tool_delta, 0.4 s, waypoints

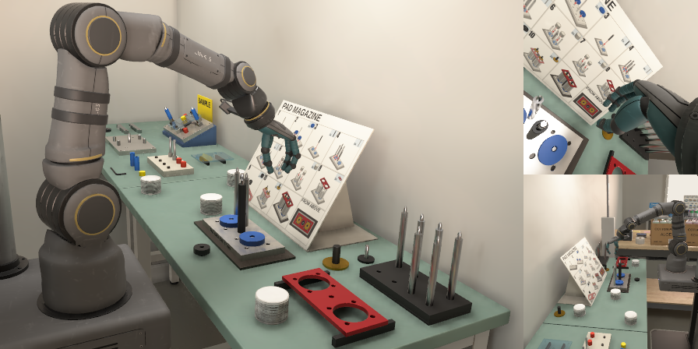R 45 307 1075, 1 100 0, 90 -1 43, 23, tips 13 21 105, 20 57 105, 5 58 106. Base. Camera 1340, 1 29 96, 100 -3 0

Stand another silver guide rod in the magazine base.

R343560496500500506501t500500500i500500500m500500500 B500500500
